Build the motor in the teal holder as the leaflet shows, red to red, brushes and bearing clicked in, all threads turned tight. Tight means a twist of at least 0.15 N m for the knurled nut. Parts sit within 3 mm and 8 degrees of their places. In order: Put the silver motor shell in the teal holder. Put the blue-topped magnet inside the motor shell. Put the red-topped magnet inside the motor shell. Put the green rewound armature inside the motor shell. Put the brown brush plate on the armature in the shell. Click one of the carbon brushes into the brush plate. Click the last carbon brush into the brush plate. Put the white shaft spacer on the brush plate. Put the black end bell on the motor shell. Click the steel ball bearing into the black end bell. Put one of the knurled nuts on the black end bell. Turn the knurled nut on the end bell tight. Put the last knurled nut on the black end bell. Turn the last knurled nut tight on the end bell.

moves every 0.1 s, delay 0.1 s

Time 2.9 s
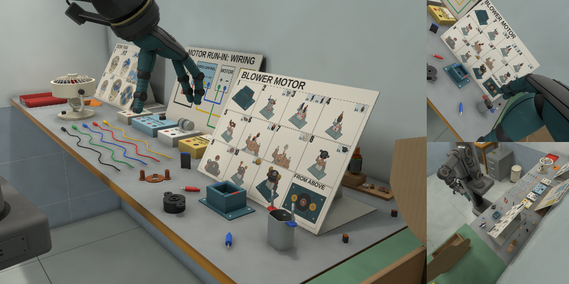C517 R483530395500600500573500568081t513490603i518589604m503590605e397486411

hold
R501497501
R501491501e500491500
R501482501e500482500
R500474500e500475500
R500470500e500474500
R500470500e500474500
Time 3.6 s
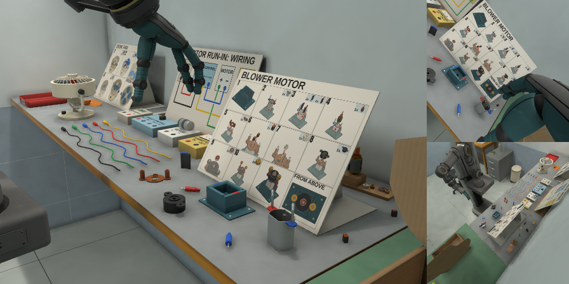C517 R483525395500600500573500568081t513490603i518589604m503590605e397481411

R501472501e500474500
R501473501e500474500
R501474501e500474500
R500478500e500474500
R500486500e500479500
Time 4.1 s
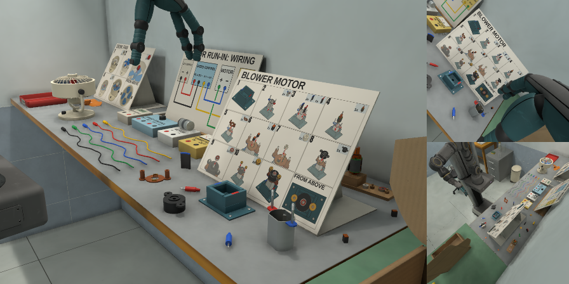C517 R483512395500600500573500568081t513490603i518589604m503590605e397470411

hold
hold
hold
hold
R501499501 B500497500
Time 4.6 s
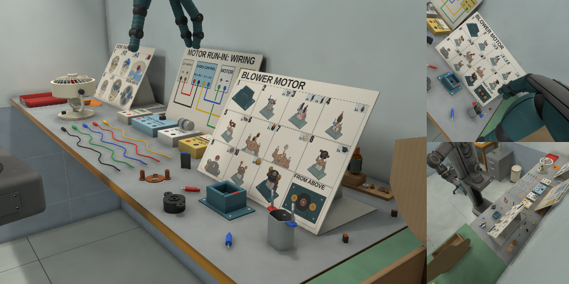C517 R483509395500600500573500568081t513490603i518589604m503590605e396464411

B501491500
B501483500
B501475500
B502467500
B503459500
